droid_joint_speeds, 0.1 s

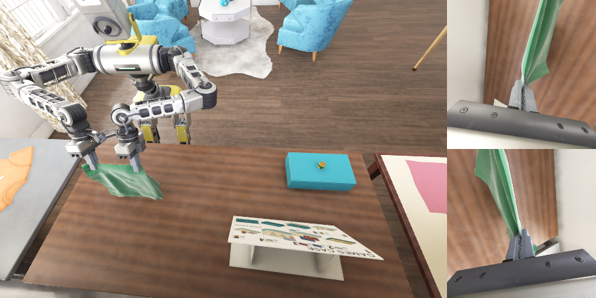R joints 107 18 -101 89 82 -77 -16, 538 -39 1047, 42 -1 -91, 91 -2 42, 3. L joints 92 35 -82 98 71 -87 -29, 539 131 1047, 42 -1 -91, -91 1 -42, 4. Torso joints 427. Base. Camera 879 511 1674, -57 -9 -82, -7 100 -6

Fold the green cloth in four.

[-0.03, 0.11, -0.07, 0.45, -0.24, 0.06, 0.39, 0.95, -0.12, 0.17, -0.05, 0.45, -0.19, 0.05, 0.29, 0.95, 0.000, 0.000, 0.000, 0.00]
